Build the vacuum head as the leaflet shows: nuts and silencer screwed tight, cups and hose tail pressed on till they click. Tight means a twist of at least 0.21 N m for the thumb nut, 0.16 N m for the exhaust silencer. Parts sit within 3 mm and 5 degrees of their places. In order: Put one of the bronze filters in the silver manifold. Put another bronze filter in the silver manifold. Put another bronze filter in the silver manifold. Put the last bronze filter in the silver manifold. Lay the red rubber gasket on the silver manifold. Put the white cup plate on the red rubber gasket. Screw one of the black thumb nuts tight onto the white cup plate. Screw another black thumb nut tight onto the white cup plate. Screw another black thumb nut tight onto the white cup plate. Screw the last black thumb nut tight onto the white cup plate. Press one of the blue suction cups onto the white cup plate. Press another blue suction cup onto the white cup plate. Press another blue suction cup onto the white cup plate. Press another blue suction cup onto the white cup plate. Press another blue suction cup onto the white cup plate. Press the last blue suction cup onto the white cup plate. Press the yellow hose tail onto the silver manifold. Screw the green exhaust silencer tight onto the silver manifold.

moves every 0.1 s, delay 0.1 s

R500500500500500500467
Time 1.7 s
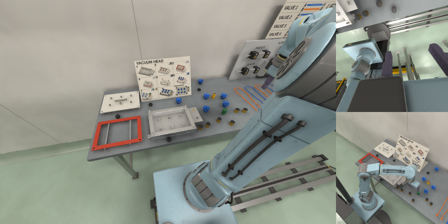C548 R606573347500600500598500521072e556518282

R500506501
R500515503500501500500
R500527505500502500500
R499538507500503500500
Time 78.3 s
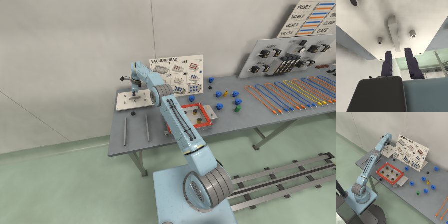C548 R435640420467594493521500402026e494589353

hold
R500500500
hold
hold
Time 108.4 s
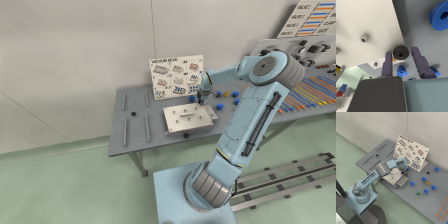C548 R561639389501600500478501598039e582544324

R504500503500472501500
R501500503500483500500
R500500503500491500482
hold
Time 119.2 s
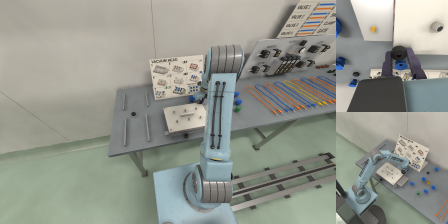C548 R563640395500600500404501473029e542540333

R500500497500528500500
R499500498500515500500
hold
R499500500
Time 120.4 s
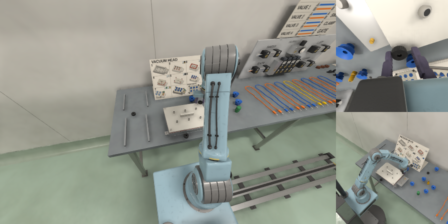C548 R564640394500600501400500495039e540540333

R501500506500465500500
R498500507500453500500
R496500506500448500500
R494500505500447500500
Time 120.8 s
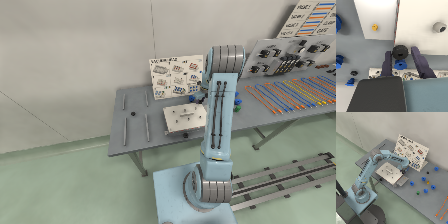C548 R563640396500600501417500444039e544540333

R493500505500448500500e517501499
R493500504500448500500e516501499
R492500502500447500500e514501498
R491500500500447500500e513500498
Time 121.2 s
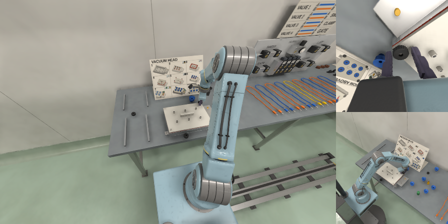C548 R560640398500600500494500400039e552541333

R492500498500448500500e513500497
R493500496500447500500e513499496
R494501495501447500500e513499495
R495500494501448500500e514499495
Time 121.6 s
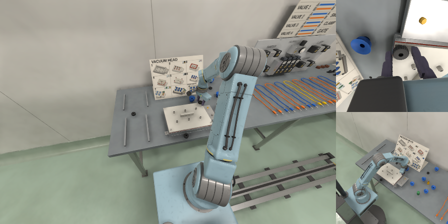C548 R557640397500600500560500420039e557541332

R496500493500448500500e514500495
R497500492500447499500e515500495
R499500492500449500500
R501500492500447500500
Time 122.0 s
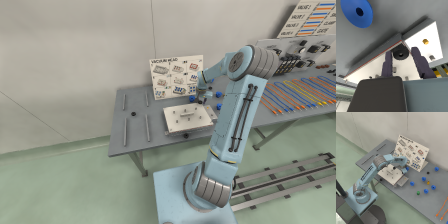C548 R555640394500600500599500488039e563540329

R503500492500448500500
R503500492500447500500
R505500493501447500500
R506500495501449500500
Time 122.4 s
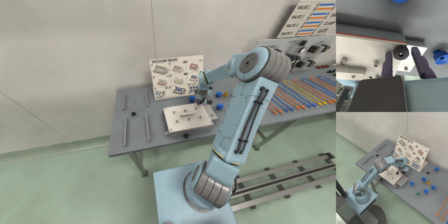C548 R556640390500600500577500563039e570541327

R507500496500448500500e521506495
R508500498500448500500e522508496
R509500499500448500500e520508497
R508500501500451500500e518508498
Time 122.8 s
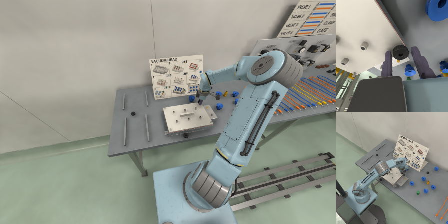C548 R560640389500600500498500600039e581544325

R506500502500460500500
R504500503500470500500
R501500503500481500500
R500500503500490500482
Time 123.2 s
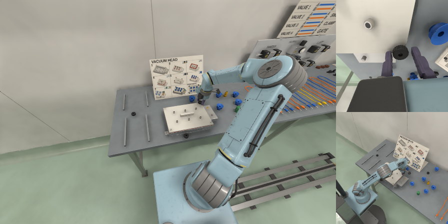C548 R562640390500600500453500588039e585546325

hold
hold
hold
hold
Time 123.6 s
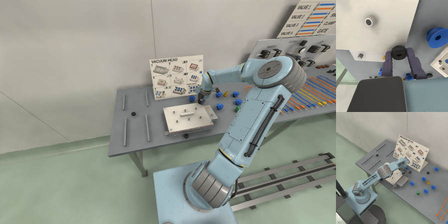C548 R562640390501600500450500586029e585547325

hold
R500500499500502500500
R499500499500511500500
R497500499500523500500
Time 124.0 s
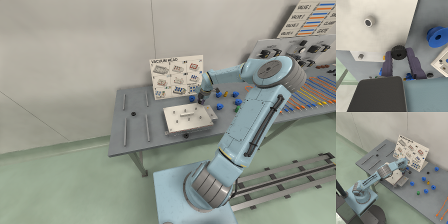C548 R562640390501600500456500590029e584546325

R496500499500537500500
R494501499500547500500e487494501
R494501500500551500500
R494501501500553501500
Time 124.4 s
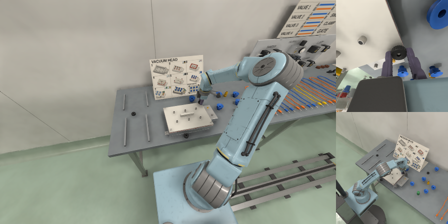C548 R559640390500600500520500598029e579543325

R494501503500554500500
R494501504500554500500
R495501505499553500500
R497501505499552500500e485498505
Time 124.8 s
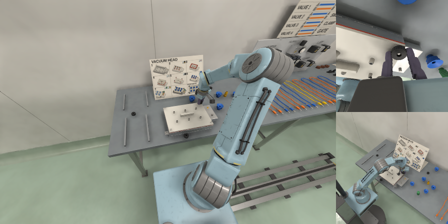C548 R557640391500600500585500552029e570541327

R498501506500553500500e486499505
R499501506500554500500
R500501506500554501500
R502501506500554501500
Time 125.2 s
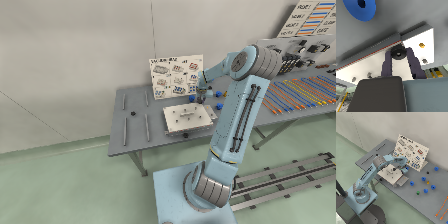C548 R556640394500600500599500484029e565540328

R503501506500554501500
R504501505500553501500
R505501504500553501500e489500504
R506501503500553501500e490500504
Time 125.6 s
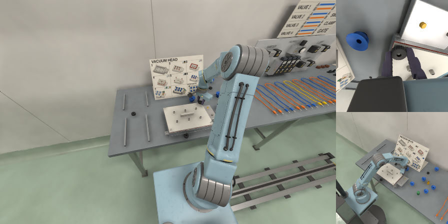C548 R558640396500600500547500412029e556540331

R506501501500553501500e488500503
R506501500500554500500e487500503
R506501499500553500500
R506501498500553500500
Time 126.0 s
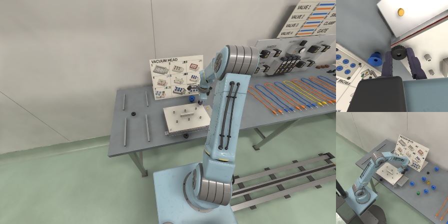C548 R561640397500600500469500405029e550540332

R505501497500546500500
R503501497500536500500
R502501497500527500500
R501501498500519500500
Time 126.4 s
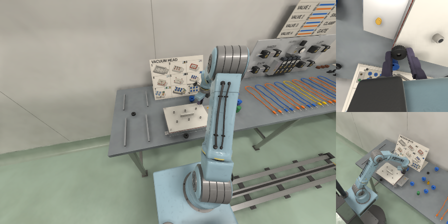C548 R562640396500600500425501434029e546540333

R500501498500511501500
hold
R500501499500501500490
hold
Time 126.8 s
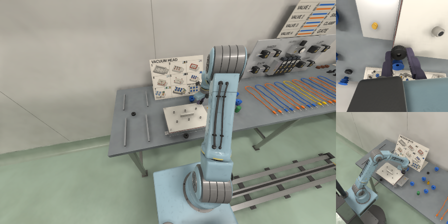C548 R563640396500600501417500445028e545540333

hold
hold
R500501499499509500500
R501501498499517500500
R500501499500513500500
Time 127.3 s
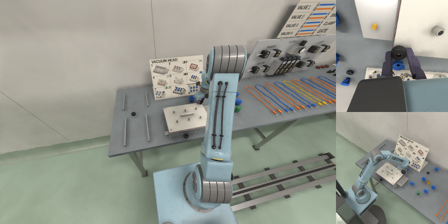C548 R563640395500600500412500453028e543540333

R500501499
hold
hold
R500501498500511500500
